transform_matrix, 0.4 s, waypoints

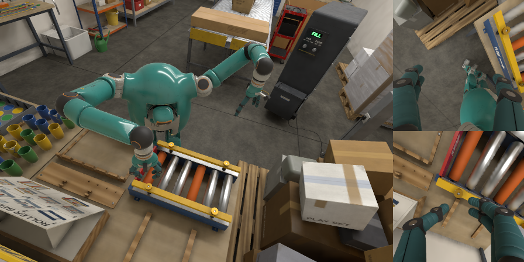R 509 -92 239, 0 0 -100, -1 100 0, 36, tips 0 -27 146, 12 26 146, -12 26 146. L 253 418 337, 0 0 -100, 45 -89 0, 126, tips 0 75 145, 12 -74 147, -12 -74 147. Base. Camera 897 -57 930, -64 23 -73, 20 97 12
right matrix: -1.000 -0.006 -0.004 0.509 -0.006 1.000 -0.005 -0.092 0.004 -0.005 -1.000 0.239; gripper: 0.036; thumb: 0.000 -0.027 0.146; index: 0.012 0.026 0.146; middle: -0.012 0.026 0.146
left matrix: 0.894 0.448 0.000 0.253 0.448 -0.894 -0.002 0.418 -0.001 0.002 -1.000 0.337; gripper: 0.126; thumb: 0.000 0.075 0.145; index: 0.012 -0.074 0.147; middle: -0.012 -0.074 0.147
base: 0.000 0.000 0.000

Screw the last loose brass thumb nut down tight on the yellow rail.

right matrix: -1.000 -0.006 -0.005 0.509 -0.006 1.000 -0.006 -0.093 0.005 -0.006 -1.000 0.243; index: 0.012 0.027 0.147; middle: -0.012 0.027 0.146
left matrix: 0.894 0.448 0.001 0.253 0.448 -0.894 -0.002 0.418 0.000 0.002 -1.000 0.338
